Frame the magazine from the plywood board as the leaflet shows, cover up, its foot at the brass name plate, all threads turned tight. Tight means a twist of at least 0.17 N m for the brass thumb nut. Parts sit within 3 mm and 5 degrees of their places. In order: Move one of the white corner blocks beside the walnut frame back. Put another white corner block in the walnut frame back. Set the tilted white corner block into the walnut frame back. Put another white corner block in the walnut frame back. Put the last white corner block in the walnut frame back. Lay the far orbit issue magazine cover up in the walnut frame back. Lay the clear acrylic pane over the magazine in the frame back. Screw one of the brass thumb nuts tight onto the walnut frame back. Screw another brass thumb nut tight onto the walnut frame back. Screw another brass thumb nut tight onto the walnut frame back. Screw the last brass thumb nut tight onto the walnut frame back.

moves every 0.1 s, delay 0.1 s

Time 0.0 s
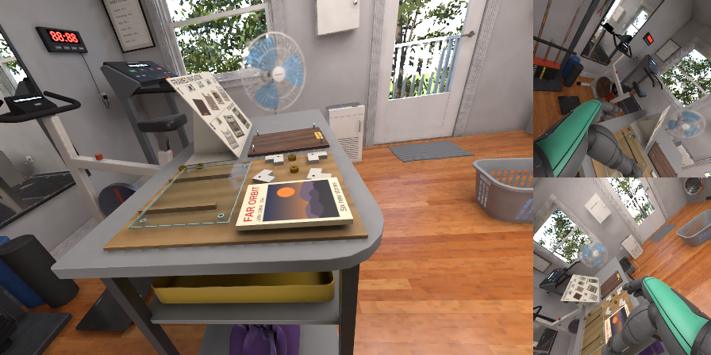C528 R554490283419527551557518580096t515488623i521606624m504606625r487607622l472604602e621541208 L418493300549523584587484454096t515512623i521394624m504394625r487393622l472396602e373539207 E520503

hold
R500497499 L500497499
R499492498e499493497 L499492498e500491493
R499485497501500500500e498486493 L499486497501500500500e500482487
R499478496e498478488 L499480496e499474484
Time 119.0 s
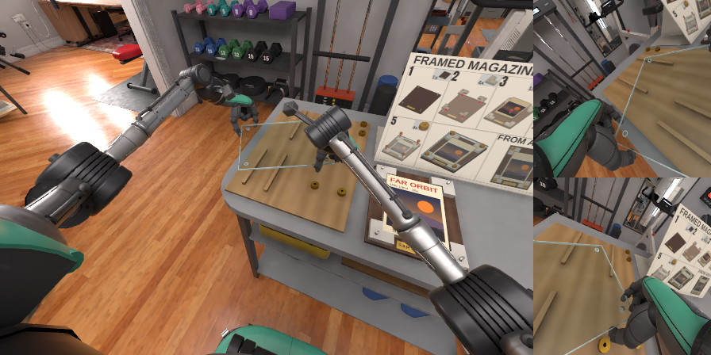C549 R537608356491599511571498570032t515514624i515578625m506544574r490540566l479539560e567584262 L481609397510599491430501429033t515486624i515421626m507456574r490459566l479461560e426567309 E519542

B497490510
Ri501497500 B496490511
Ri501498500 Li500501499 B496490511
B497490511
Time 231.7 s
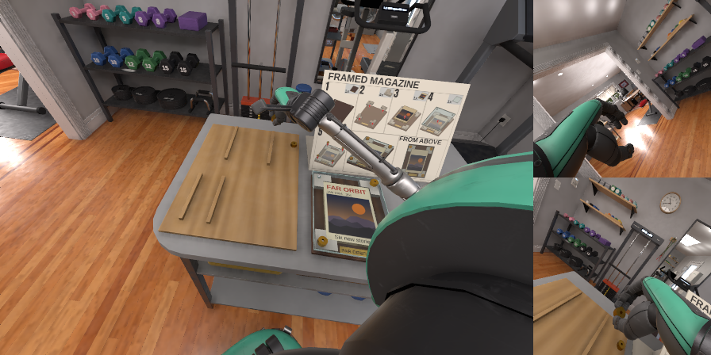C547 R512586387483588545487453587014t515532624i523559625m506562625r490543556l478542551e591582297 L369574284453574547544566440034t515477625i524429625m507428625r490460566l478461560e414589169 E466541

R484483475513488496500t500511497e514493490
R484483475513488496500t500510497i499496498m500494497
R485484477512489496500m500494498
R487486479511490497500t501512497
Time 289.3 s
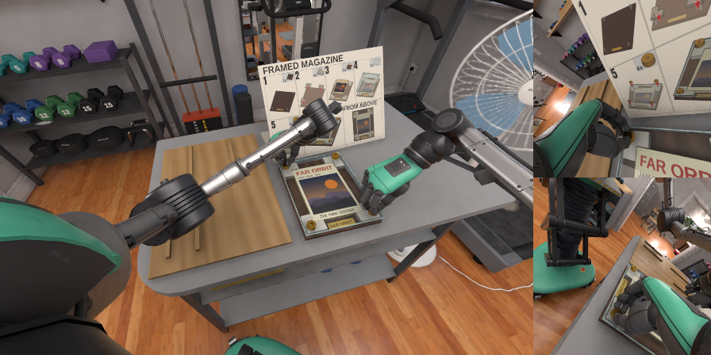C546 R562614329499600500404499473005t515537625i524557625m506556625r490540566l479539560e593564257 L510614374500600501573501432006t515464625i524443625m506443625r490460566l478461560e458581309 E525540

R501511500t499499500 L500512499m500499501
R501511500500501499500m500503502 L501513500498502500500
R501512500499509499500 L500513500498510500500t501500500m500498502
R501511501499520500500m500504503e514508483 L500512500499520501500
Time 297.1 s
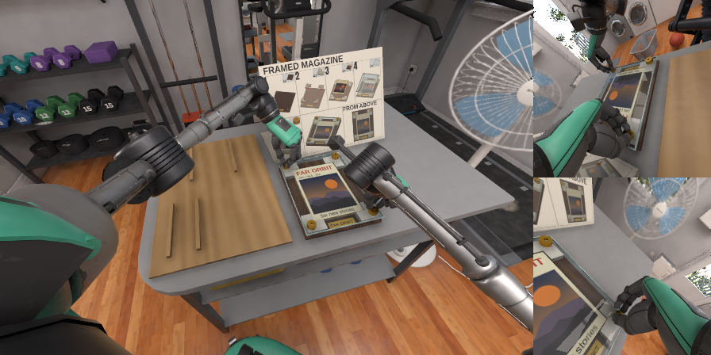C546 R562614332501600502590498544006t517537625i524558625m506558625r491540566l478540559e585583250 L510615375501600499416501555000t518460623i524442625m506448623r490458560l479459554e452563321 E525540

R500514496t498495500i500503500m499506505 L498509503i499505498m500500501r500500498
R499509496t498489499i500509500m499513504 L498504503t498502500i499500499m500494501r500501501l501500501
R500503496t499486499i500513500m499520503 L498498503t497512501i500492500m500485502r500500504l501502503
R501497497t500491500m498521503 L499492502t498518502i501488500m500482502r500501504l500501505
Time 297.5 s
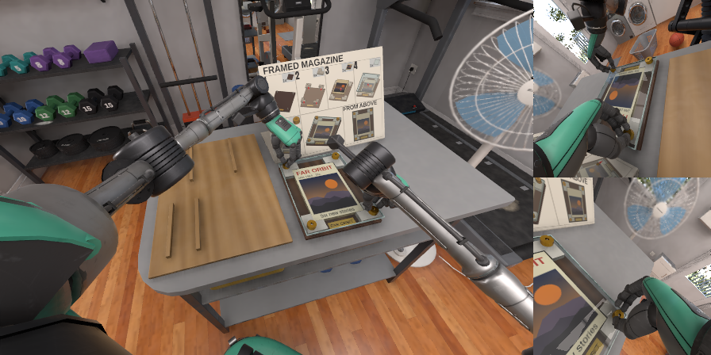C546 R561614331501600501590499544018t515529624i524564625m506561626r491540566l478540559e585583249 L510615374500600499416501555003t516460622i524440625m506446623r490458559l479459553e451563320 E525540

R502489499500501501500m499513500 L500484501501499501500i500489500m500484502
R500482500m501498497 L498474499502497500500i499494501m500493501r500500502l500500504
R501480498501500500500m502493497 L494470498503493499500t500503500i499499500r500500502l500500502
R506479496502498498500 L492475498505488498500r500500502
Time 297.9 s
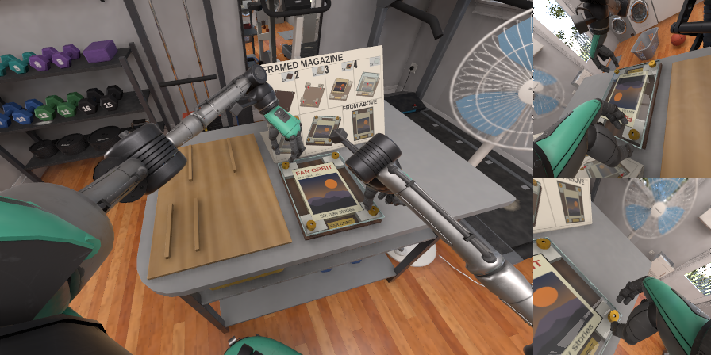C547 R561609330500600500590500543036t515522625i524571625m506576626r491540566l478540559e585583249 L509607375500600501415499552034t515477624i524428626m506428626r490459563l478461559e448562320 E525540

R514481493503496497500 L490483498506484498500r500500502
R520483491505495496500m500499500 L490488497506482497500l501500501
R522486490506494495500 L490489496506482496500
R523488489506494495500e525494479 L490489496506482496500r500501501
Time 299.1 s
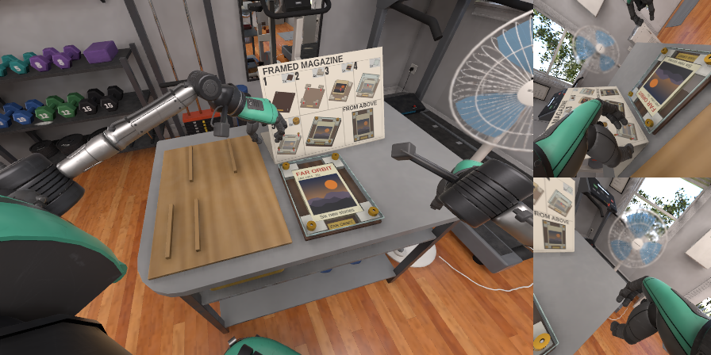C546 R587593319518596524574471560034t515522625i524571625m507572625r491540566l478540559e608576226 L497592373507595530402513483034t515478624i524429625m506428626r490460566l479461560e407563305 E525540

R523490489505494494500 L490491497505483492500
R524489489505494493500 L490491497505484492500
R524490489505494493500e515480469 L490491497505484492500
R523490489505494493500 L490491497505484491500
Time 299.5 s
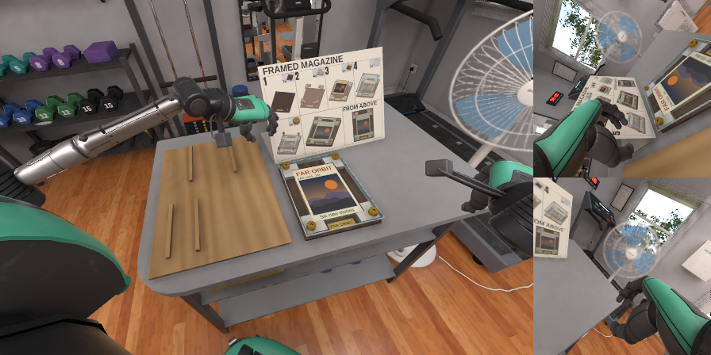C546 R598588314525591533564459564034t515522625i524571625m507572625r491540566l478540559e616568210 L492587373509591540412527460034t515478624i524429625m506428626r490460566l479461560e397557297 E525540

R523490489505495493500 L490491497505484490500
R523489489504495493500 L490490498505484490500
R523489489504494493500 L490491498505484490500
R524490489504494493500 L490491498505485490500
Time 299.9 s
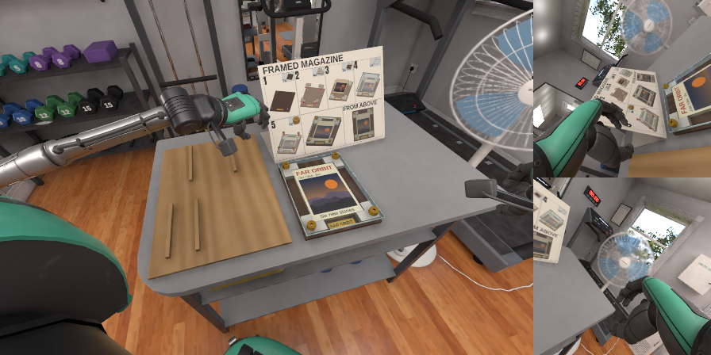C547 R607583311530587540556450566034t515522625i524571625m507572625r491540566l478540559e619561201 L488583372512587548426540446034t515478624i524429625m506428626r490460566l479461560e392553293 E525540

R524490489505495493500 L490491497504485489500e493490492
R523490490504495493500 L490491498504485489500e494492493
R522490490504495493500 L490491498505485488500
R520491491503496493500 L490491498505485488500
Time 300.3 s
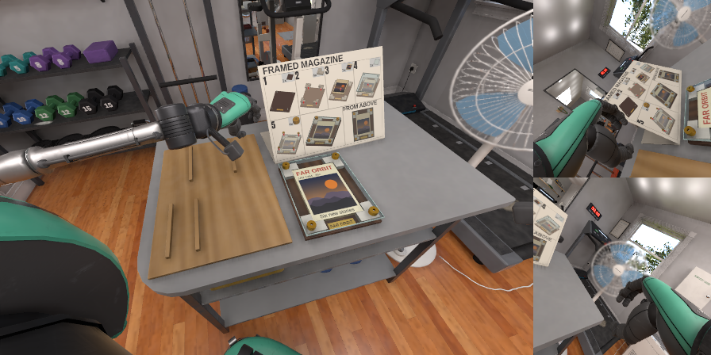C546 R616579307535581548545441567034t515522625i524571625m507572625r491540566l478540559e621550189 L484579372514581557446554435034t515478624i524429625m506428626r490460566l479461560e389549289 E525540

R517492491503496494500 L490492498504486488500
R515493493503497495500 L491492499503488490500
R512495495502498496500 L493494499503491492500
R507497497501499498500
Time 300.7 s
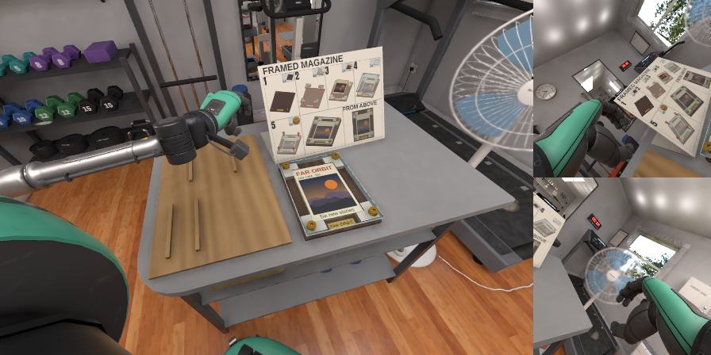C546 R624576304539575553537435566034t515522625i524571625m507572625r491540566l478540559e620541181 L480575371515576564468565431034t515478624i524429625m506428626r490460566l479461560e388552286 E525540

R502499499 L499499500
hold
hold
hold
hold
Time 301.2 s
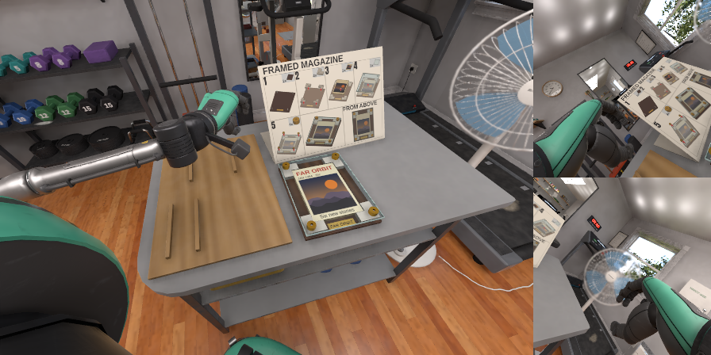C546 R625576303540575553535434566034t515522625i524571625m507572625r491540566l478540559e620539180 L480575371515574565471566431034t515478624i524429625m506428626r490460566l479461560e388555285 E525540

R500499499
R500498498
hold
R499499499
hold
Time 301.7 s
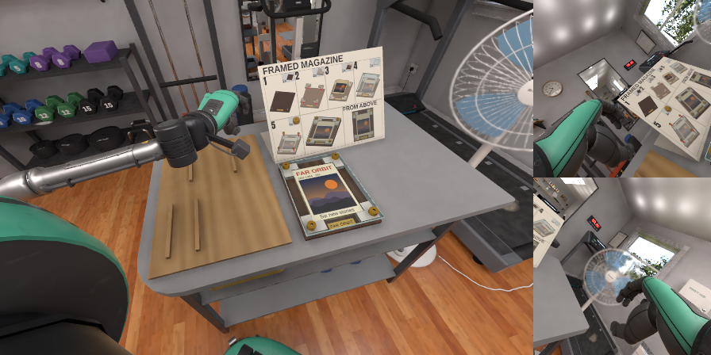C546 R625575303540575553536434566034t515522625i524571625m507572625r491540566l478540559e619538180 L480575371515574565471566431034t515478624i524429625m506428626r490460566l479461560e388555285 E525540

hold
hold
hold
hold
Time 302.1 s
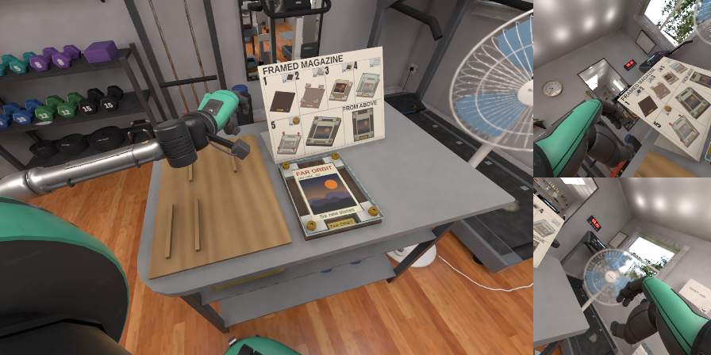C546 R624575303540575553536434566034t515522625i524571625m507572625r491540566l478540559e619538180 L480575371515574565471566431034t515478624i524429625m506428626r490460566l479461560e388555285 E525540

hold
hold
hold
hold
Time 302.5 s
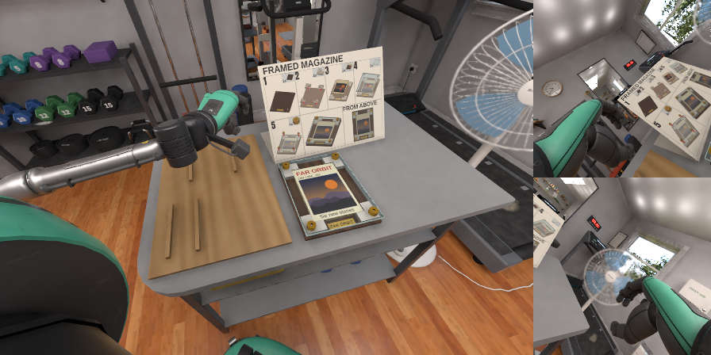C546 R624575303540575553536434566034t515522625i524571625m507572625r491540566l478540559e619538180 L480575371515574565471566431034t515478624i524429625m506428626r490460566l479461560e388555285 E525540

done
